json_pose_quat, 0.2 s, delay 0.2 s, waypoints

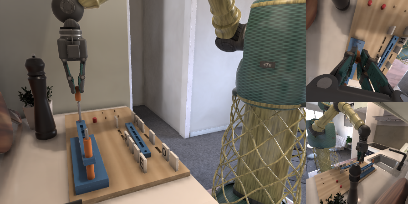R 870 -417 228, 0 0 -100, -88 47 0, 12. Base. Camera 1230 186 381, -74 -60 -30, -63 78 0
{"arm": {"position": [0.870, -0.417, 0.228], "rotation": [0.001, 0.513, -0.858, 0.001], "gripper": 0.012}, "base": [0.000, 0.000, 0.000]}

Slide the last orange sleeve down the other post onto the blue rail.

{"arm": {"position": [0.870, -0.417, 0.218], "rotation": [-0.001, 0.514, -0.858, 0.002], "gripper": 0.000}}
